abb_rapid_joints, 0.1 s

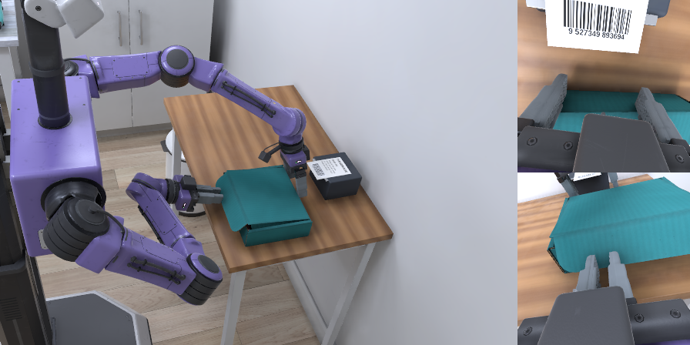R joints 56 14 78 115 -155 -130 144, 439 40 51, 96 1 -28, 1 -100 0, 16. L joints 98 7 57 49 -41 -66 52, 681 47 50, 21 -20 -96, -3 -98 20, 90. Torso joints 676. Base. Camera 94 -995 1151, 30 68 -67, 95 -29 13
T_ROB_R: MoveAbsJ [55.8,14.4,78.0,115.2,-154.5,-129.6,143.6], vmax, fine, tool0;
T_ROB_R: g_MoveTo 16.1;
T_ROB_L: MoveAbsJ [98.2,6.9,57.4,49.3,-41.1,-65.6,51.7], vmax, fine, tool0;
T_ROB_L: g_MoveTo 90.4;
Set_torso [675.8];
Set_base [0.0,0.0,0.0];

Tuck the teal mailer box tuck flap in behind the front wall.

T_ROB_R: MoveAbsJ [57.4,14.2,78.1,115.3,-153.0,-130.0,144.0], vmax, fine, tool0;
T_ROB_L: MoveAbsJ [98.4,7.1,57.4,49.8,-40.9,-65.7,52.1], vmax, fine, tool0;
